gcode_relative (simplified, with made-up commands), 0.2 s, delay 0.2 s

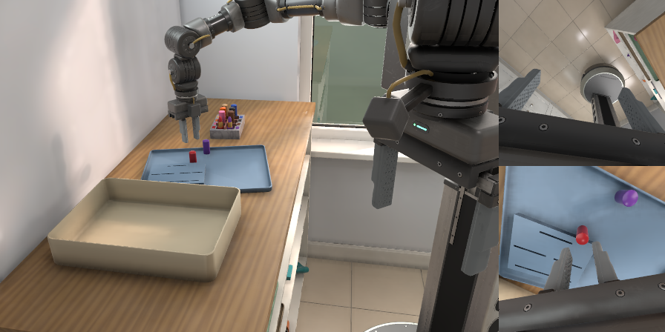R 490 -584 962, 0 0 -100, -97 -23 -1, 30. L 562 394 1260, 0 0 -100, 0 -100 0, 110. Base. Camera 868 657 1519, -37 -81 -46, -90 43 -3

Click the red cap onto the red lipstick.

T1 G91 G1 X0.7 Y0.1 Z-21.1
